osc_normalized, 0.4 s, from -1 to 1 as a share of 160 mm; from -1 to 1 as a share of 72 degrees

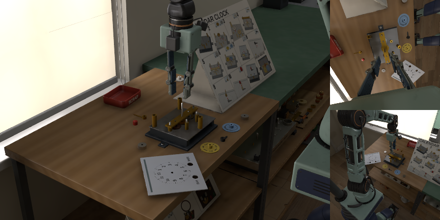R 480 58 144, 1 0 -100, -100 -5 -1, 34. Base. Camera -146 1007 671, 51 -72 -46, -82 -58 0

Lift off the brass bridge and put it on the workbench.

[-0.014, -0.060, -0.352, 0.000, -0.001, -0.021, 0.50, 0.000, 0.000, 0.000]
